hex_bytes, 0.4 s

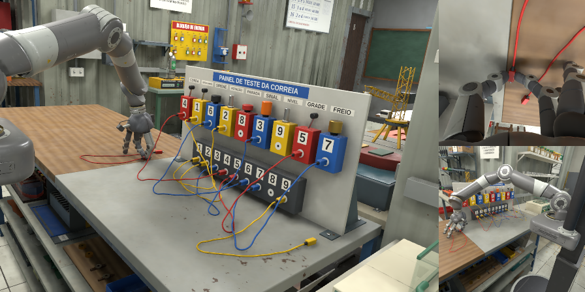R -266 441 1382, 16 98 9, -70 5 71, 9, tips 0 -18 175, 30 106 171, 0 15 176, -30 108 170. Base. Camera 467, 2 27 96, 100 -9 0

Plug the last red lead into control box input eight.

7F97FA79E7DB870753E4A8007D58018008297D68008258028008277E8800800800
